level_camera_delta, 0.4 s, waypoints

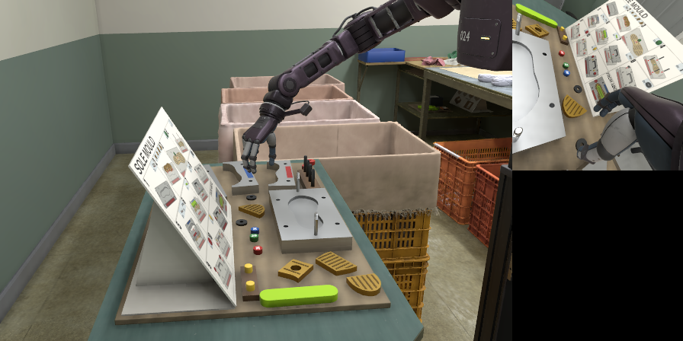R 6 376 1092, 1 100 0, -70 0 -71, 56, tips 13 5 105, 20 73 105, 5 74 105, -8 34 56, -18 33 50. Base. Camera 483, -1 34 94, 100 2 0

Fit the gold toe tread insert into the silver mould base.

R475552441500476501501t500500500i500501500m500500500r500500499l500500500
